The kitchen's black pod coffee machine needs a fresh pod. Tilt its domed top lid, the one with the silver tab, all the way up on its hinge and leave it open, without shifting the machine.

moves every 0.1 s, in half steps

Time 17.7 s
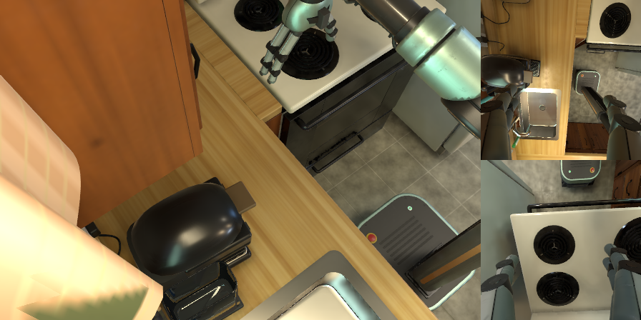C564 R641756549500600500419500441126t500425646i512574647m488574647e685725489 L528664386500600500581500559126t500575645i512426647m488426647e586627334

R504498498 L504498500
R504502498 L504502498
R504512498e498510501 L504510498e498512505
R504526498e499524503 L504524498e500526504
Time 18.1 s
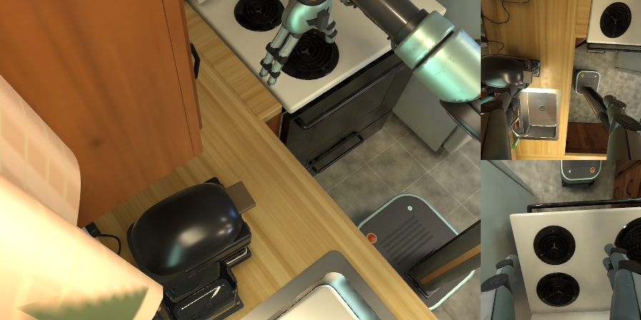C564 R641758549500600500419500441126t500425646i512574647m488574647e685725488 L528665386500600500581500559126t500575645i512426647m488426647e586628334

R502540499e499536503 L504538500e500538504
R503548501e500540500 L504548500e498544501
R502552499e500546500 L504552500e497548499
R504546498e500544500 L504546498e498546501
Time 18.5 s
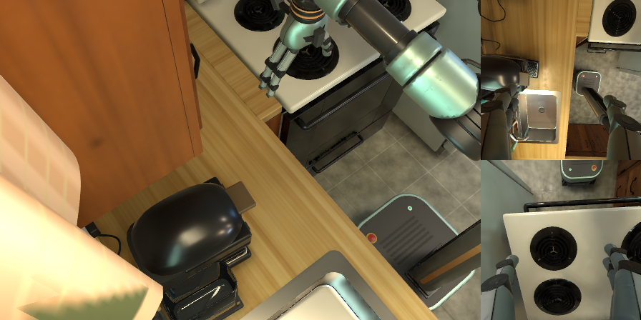C564 R641768549500600500419500441126t500425646i512574647m488574647e685734488 L528676386500600500581500559126t500575645i512426647m488426647e585637333

R504540498e498540501 L504540498e500542504
R504540498e499540503 L505540497e500542504
R504542498e499542503 L506542499e500542504
R504540498e499540503 L504540500e498542505
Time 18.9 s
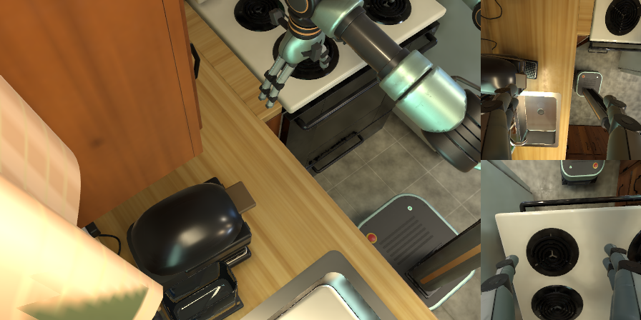C564 R641776549500600500419500441126t500425646i512574647m488574647e685743488 L528684386500600500581500559126t500575645i512426647m488426647e585646333

R504540500e499540503 L502540499e498540505
R503540501e499538503 L504538498e498540505
R502540499e499540503 L504540498e500542504
R504540498e498542501 L504540500e500542504
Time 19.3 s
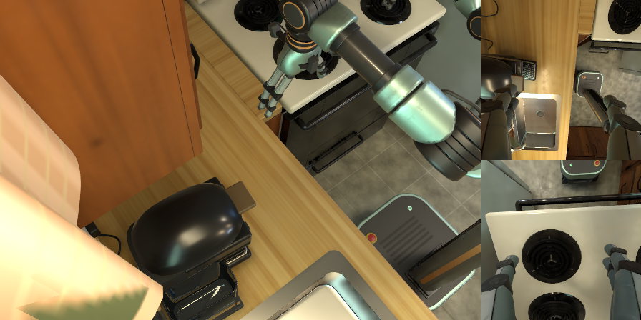C564 R641786549500600500419500441126t500425646i512574647m488574647e685752488 L528693386500600500581500559126t500575645i512426647m488426647e585654333

R504542498e500542500 L504542500e498544505
R504540498e499540503 L504538500e501540506
R502530499e497536504 L504530498e503538510
R502516499e497522504 L504516498e503524510
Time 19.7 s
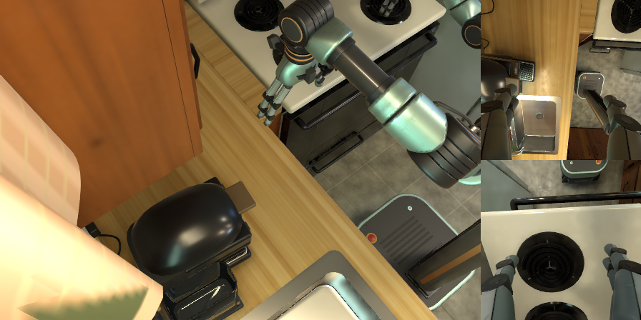C564 R641793549500600500419500441126t500425646i512574647m488574647e685761488 L528701386500600500581500559126t500575645i512426647m488426647e586663334

hold
hold
hold
hold
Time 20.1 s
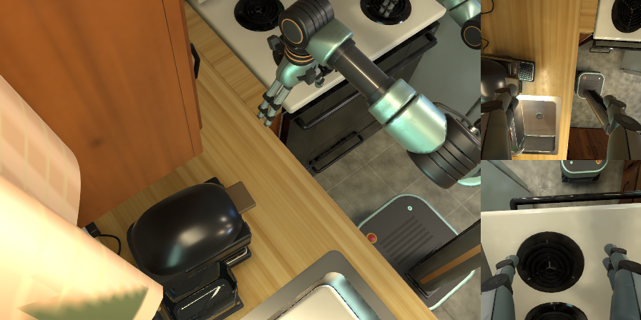C564 R641793549500600500419500441126t500425646i512574647m488574647e685762489 L528701386500600500581500559126t500575645i512426647m488426647e586664334

hold
L499506498495482503500t500492500i500509500m500509500
L495516494489458505500t500488500i500512500m500512500
L489528490481428511500t500489500i500511500m500511500
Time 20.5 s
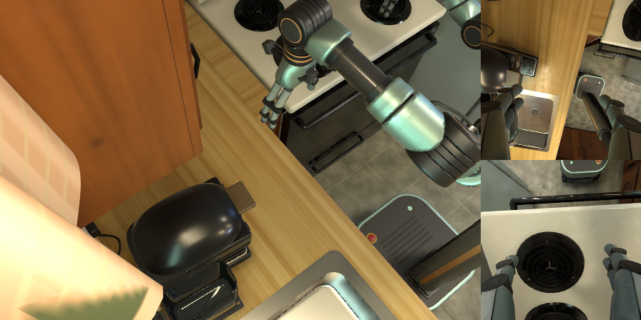C564 R641793549500600500419500441126t500425646i512574647m488574647e685762489 L527703385499600496572504569117t500568646i512434647m488434647e586664335

L482538486477404518500t500491500i500511500m500511500
L479542484475392526500t500493500i500511500m500511500
L478544482473390531500t500494500i500511500m500511500
L480542481474392539500t500494500i500511500m500511500
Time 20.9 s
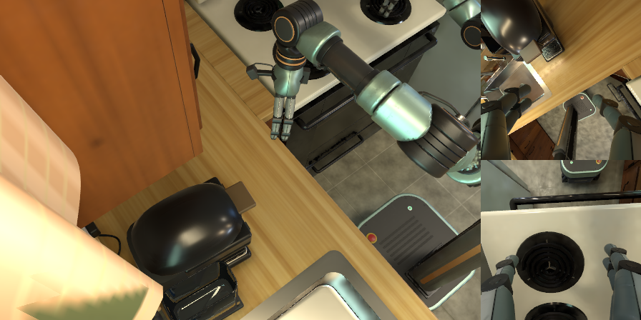C564 R641793549500600500419500441126t500425646i512574647m488574647e685762489 L522712381492596472497528596092t500557646i512448647m488448647e583665339

L482544480476394547500t500494500i500511500m500511500
L482542480477400553500t500493500i500511500m500511500
L482544480478404560500t500492500i500511500m500511500
L481542478481410567500t500491500i500510500m500510500
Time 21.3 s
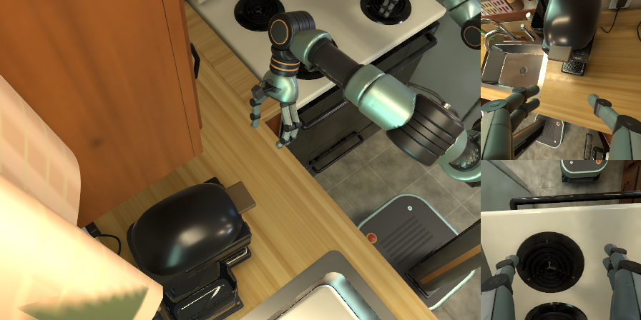C564 R641793549500600500419500441126t500425646i512574647m488574647e685762489 L517721377484585449428525564070t500549646i512461647m488461647e579666345

L481542478484416572500t500491500i500505500m500505500
L480542476486420578500t500491500i500504500m500504500
L480542476490426580500t500491500
L480542476493432583500t500498499i500505499m500505499
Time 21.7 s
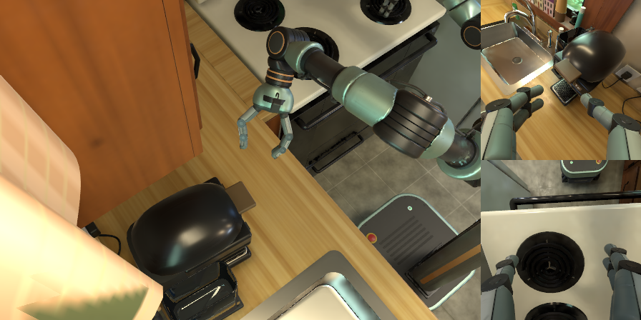C564 R641793549500600500419500441126t500425646i512574647m488574647e685762489 L512729372476570433403487521056t500539646i512466647m488466647e575669350

L481542474498434588500t500489498i500511498m500511498
L480540472500440593500t500497499i500502499m500502499
L480540472504446596500t500490498i500505499m500505499
R504498498 L484534476505456584500t500501501i500495501m500495501
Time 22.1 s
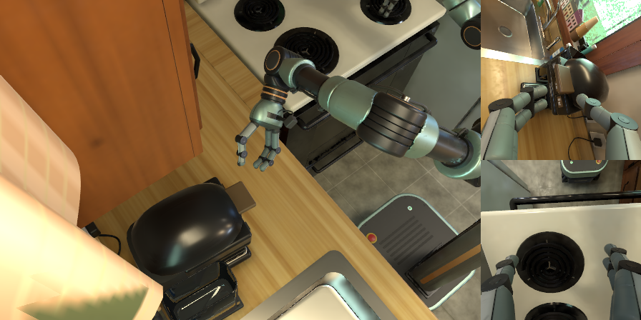C564 R641793549500600500419500441126t500425646i512574647m488574647e685762489 L507738366468550420435426480042t500531644i512472646m488472646e569674353

L491524482506470564500
L497512488504482540500i500495501m500495501
hold
hold
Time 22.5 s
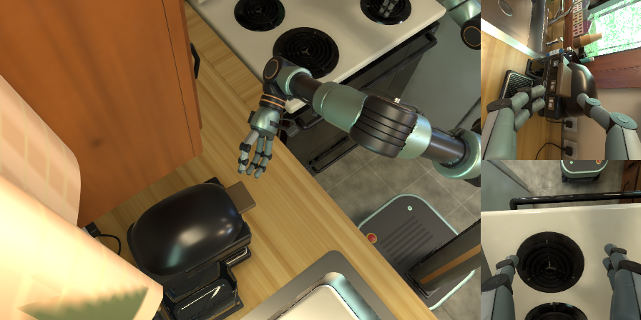C564 R641793549500600500419500441126t500425646i512574647m488574647e685762489 L505741364465544417457414472049t500534646i512467647m488467647e567678355

hold
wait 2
L504496498
L505494497
hold
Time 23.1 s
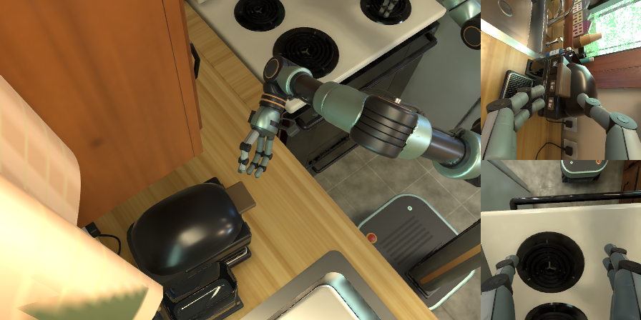C564 R641794549500600500419500441126t500425646i512574647m488574647e685762489 L506741364465544417457414472049t500534646i512467647m488467647e567678354

hold
hold
L500504487t500497500i500502500m500502500
L496508473500498500500t500495500i500505500m500505500
R504498498 L492514460499496498500t500495500
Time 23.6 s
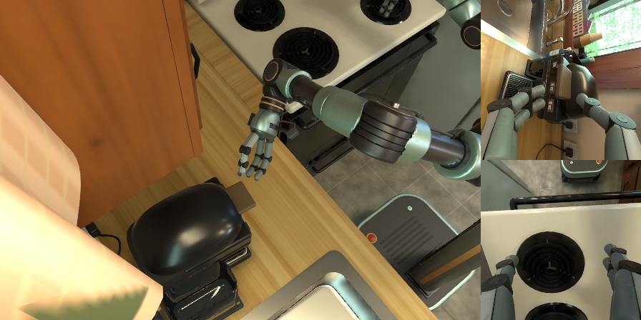C564 R641794549500600500419500441126t500425646i512574647m488574647e685762489 L505741363465544417457414472047t500532646i512468647m488468647e566679351

L487516455t500494500i500505500m500505500
L489518459498496501500t500494500i500505500m500505500
L492514464498498501500t500494500i500505500m500505500
L495508476t500494500i500505500m500505500
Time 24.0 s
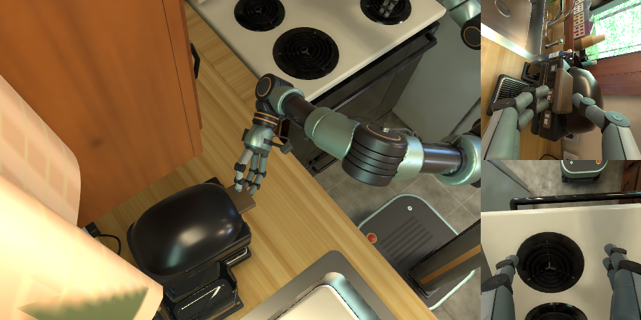C564 R641793549500600500419500441126t500425646i512574647m488574647e685762489 L502745354468544416458414471034t500525646i512474647m488474647e563686343

L499504485t500494500i500505500m500505500
L503500492t500494500i500505500m500505500
Lt500494500i500505500m500505500
Lt500500499i500505500m500505500
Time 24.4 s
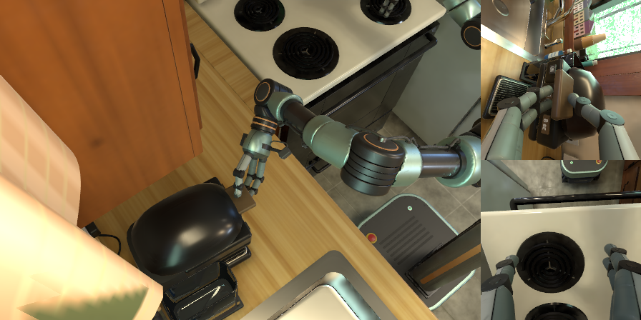C564 R641794549500600500419500441126t500425646i512574647m488574647e685762489 L501746352468544416457414472022t500519646i512480647m488480647e562688341

Lt500501499i500505500m500505500
Li500502500m500505500
Li500499500m500505500
L504496498502500499500i500499500m500505500
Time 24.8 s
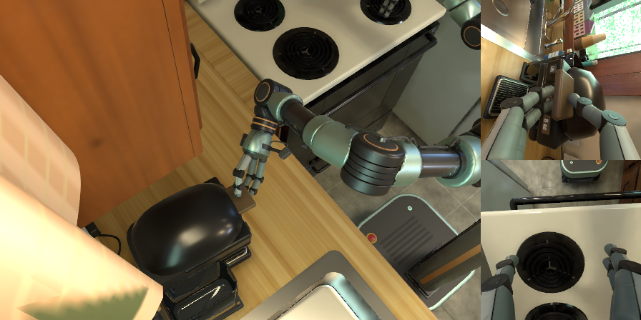C564 R641794549500600500419500441126t500425646i512574647m488574647e685762489 L501746352468544416457414472019t500520645i512483647m488486647e562688341

L504486498503502496500m500505500
L503472496508504494500m500505500
L499450494514506489500i500502499m500501499
L497430493520508486500t500496499i500506498m500504498
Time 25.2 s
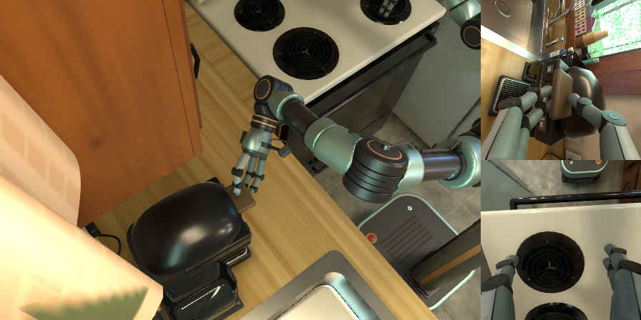C564 R641794549500600500419500441126t500425646i512574647m488574647e685762489 L501743352468548418454417469019t500520645i512480648m488488648e564688336

L495418489523512487500t500493498i500509497m500507497
L489414487524514491500t500493498m500508497
L483414484523514493500t500496499
L479414484523514498500t500498499i500504499m500505498
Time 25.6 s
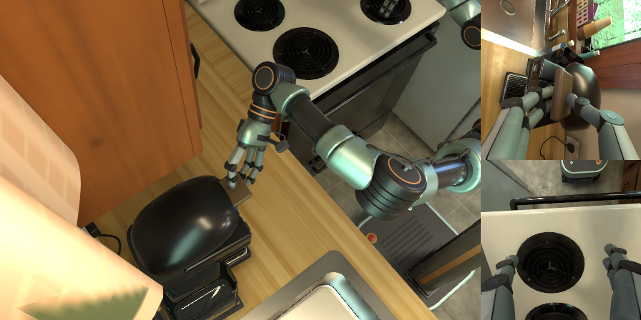C564 R641793549500600500419500441126t500425646i512574647m488574647e685762489 L498726350466565432443428460013t500516644i512484646m488489647e569686328

L476420483521516503500t500497499m500506497
L473424480520518508500t500496499
L468426475518518514500m500508497
L466430474518518518500
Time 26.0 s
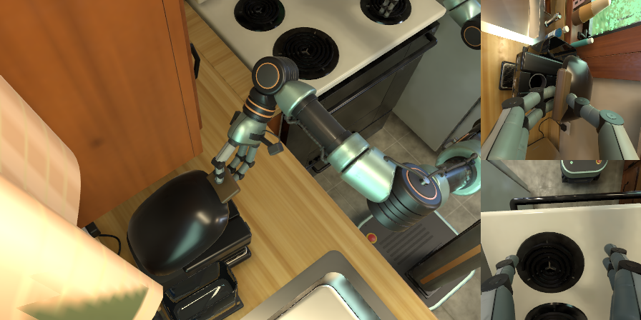C564 R641793549500600500419500441126t500425646i512574647m488574647e685762489 L492711346456572447441432457012t500516644i512486646m488488647e573685322

L464436475517520521500t500496499i500504499m500509497
L463440473514522524500
L466452476509518524500
L470458479509516523500t500495498m500510497
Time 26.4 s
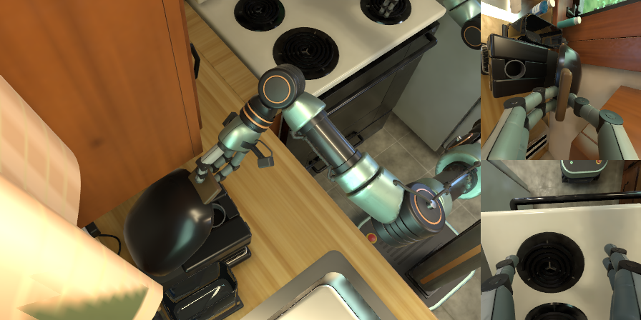C564 R641793549500600500419500441126t500425646i512574647m488574647e685762489 L483699340439569462445428457011t500516645i512489645m488488647e575690316

L477468484505514520500
L483476488503512516500i500501500m500510496
L490484494502508513500
L496488497502504508500
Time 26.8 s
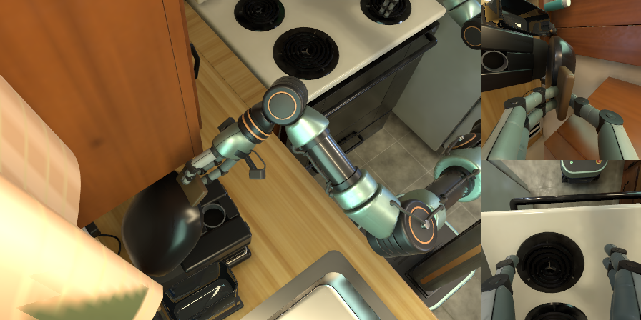C564 R641793549500600500419500441126t500425646i512574647m488574647e685762489 L478695338429564469449424459011t500516645i512488645m488487648e573697312

Lm500510496
Li500503499
L500496500t500497499i500504499
hold
Lt500498499i500504499m500510497
L500498500t500499500i500501500m500503499
Lt500501500i500499500m500499500
Lt500502500i500498500m500498500
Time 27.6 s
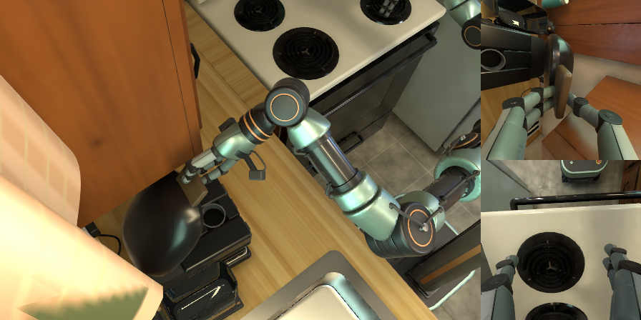C564 R641793549500600500419500441126t500425646i512574647m488574647e685762489 L478694338428562470450423460014t500515644i512485646m488483649e573698312

Lt500504500i500497500m500497500
L502500499500500500500t500505500i500496500m500497499
Lt500513501i500487500m500487498
Lt500516501i500483500m500483498
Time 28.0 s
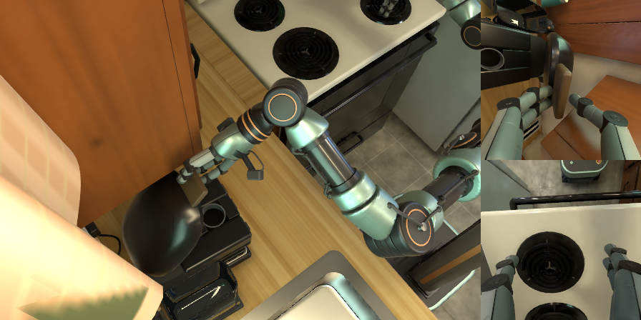C564 R641794549500600500419500441126t500425646i512574647m488574647e685762489 L477694338428562470450423460031t500524645i512477646m488475647e573699312

Li500487500m500488499
hold
Li500498500
Lm500501500
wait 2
L506496499
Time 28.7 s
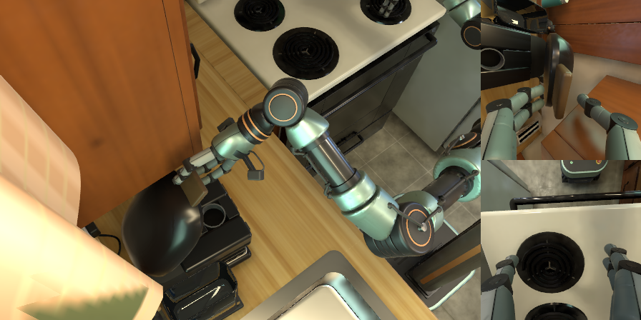C564 R641794549500600500419500441126t500425646i512574647m488574647e685762489 L477694338428562470450423460049t500534645i512467646m488467647e573699312

L512492503
L523486507
L540474514
L555464522
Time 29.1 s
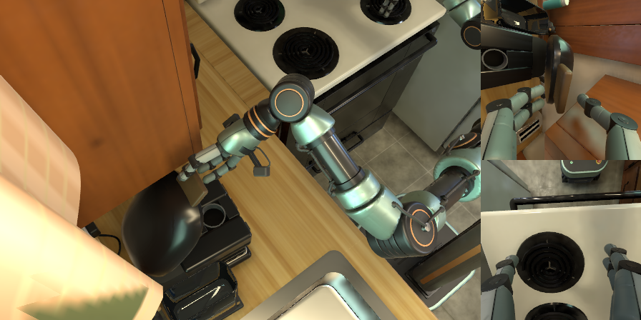C564 R641794549500600500419500441126t500425646i512574647m488574647e685762489 L481692339428562470450423460049t500534645i512467646m488467647e575697311

L569454529
L578448533
L578448533
L572454530
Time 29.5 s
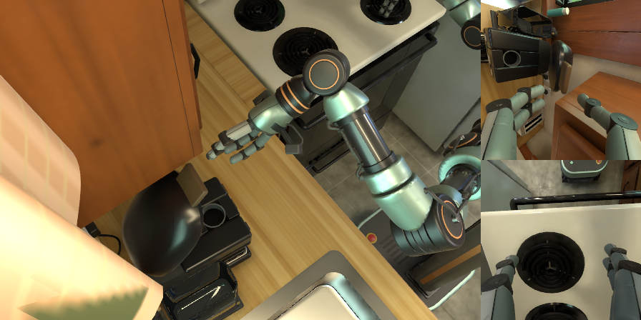C564 R641794549500600500419500441126t500425646i512574647m488574647e685762489 L495682346428562470451423460049t500534645i512467646m488467647e583685310

L555464522
L536476514
L517488507
hold
